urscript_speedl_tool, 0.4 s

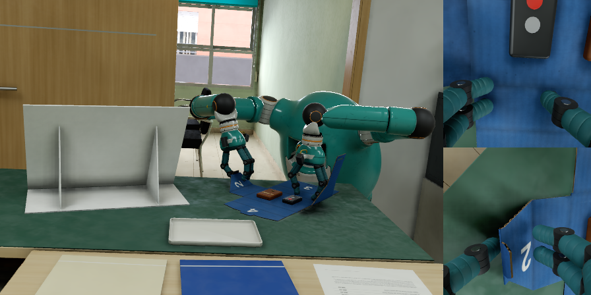R 83 418 1491, 27 94 -21, 75 -34 -57, 29, tips 0 -24 146, 12 23 147, -12 23 147. L 281 428 1396, 0 100 -1, -79 0 61, 45, tips 0 31 146, 12 -30 146, -12 -31 146. Base. Camera 447, 1 21 98, 100 -6 0

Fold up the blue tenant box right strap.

speedl(in_tool([-0.002, 0.073, 0.022, 0.00, 0.00, 0.00]), a=5) # right
rq_move(195) # right
set_thumb([0.000, 0.000, 0.000]) # right
set_index([0.000, 0.000, 0.000]) # right
set_middle([0.000, 0.000, 0.000]) # right
speedl(in_tool([0.000, 0.000, 0.000, 0.00, 0.00, 0.00]), a=5) # left
rq_move(162) # left
set_thumb([0.000, 0.000, 0.000]) # left
set_index([0.000, 0.000, 0.000]) # left
set_middle([0.000, 0.000, 0.000]) # left
set_base([0.000, 0.000, 0.000])
